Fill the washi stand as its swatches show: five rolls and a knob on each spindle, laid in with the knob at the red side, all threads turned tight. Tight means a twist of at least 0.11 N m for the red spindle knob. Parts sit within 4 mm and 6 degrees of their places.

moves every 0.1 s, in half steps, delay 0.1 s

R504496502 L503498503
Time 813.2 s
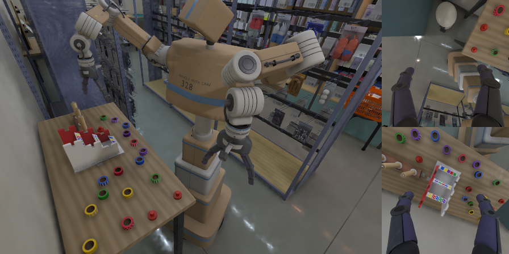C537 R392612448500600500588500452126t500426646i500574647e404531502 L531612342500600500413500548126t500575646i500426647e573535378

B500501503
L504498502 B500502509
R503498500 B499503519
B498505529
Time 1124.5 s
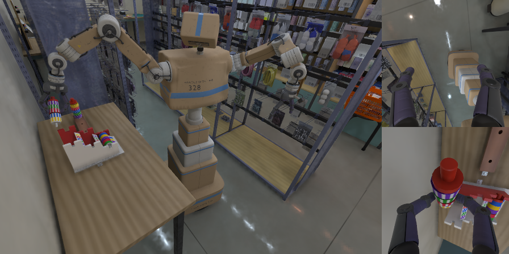C537 R342631441475593473571537560037t500473646i500527646e411544478 L625635462500600500410500457126t500575646i500426647e623560516

R565524481467480489500e493502511
R568532487467480489500e481504527
R576540494468478490500
R580544495468478490500
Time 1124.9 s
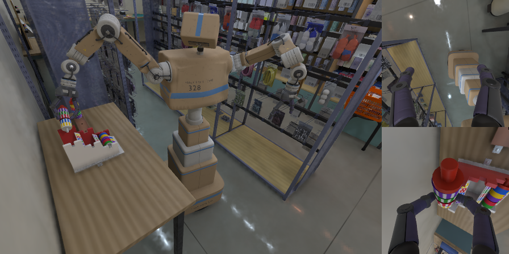C537 R356637436487585449566546560037t500473646i500527646e411544480 L625635462500600500410500457126t500575646i500426647e623561516

R582546498471478490500
R581546503474480491500
R559538505482486494500
R536530506489490496500
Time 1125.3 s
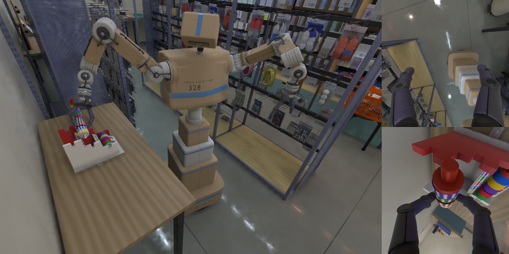C537 R373647435500573432560555559037t500473646i500527646e403548488 L625635462500600500410500457126t500575646i500426647e623560516

R518518503
R508508504499498498500
hold
R501496504
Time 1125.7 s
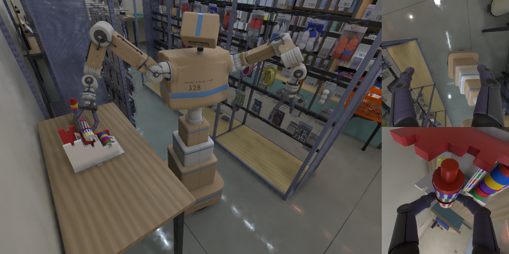C537 R376650435503571429559556559037t500473646i500527646e399552489 L625635462500600500410500457126t500575646i500426647e623561516

hold
hold
R501510502500502500500
R503522500500504500500
R506524498
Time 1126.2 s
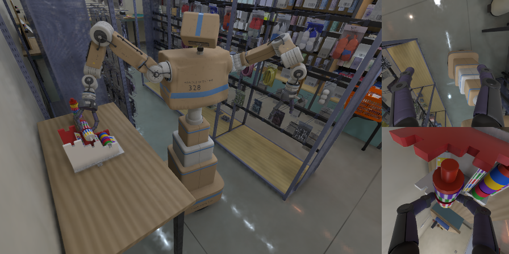C537 R376651435503571429559556558037t500473646i500527646e398553489 L625635462500600500410500457126t500575646i500426647e623560516

R506518498496502498500
R506518500492502494500
R500516503488500489500
R497518505487500490500
